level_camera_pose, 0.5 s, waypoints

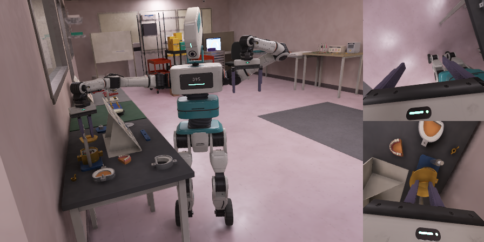R -536 483 1300, 0 100 0, -84 0 -54, 32. L 339 325 1433, 0 100 0, -100 0 5, 128. Base. Camera 1498, -2 32 95, 100 7 0
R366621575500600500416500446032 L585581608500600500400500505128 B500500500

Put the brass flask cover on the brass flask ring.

R364633574500600500408500462020
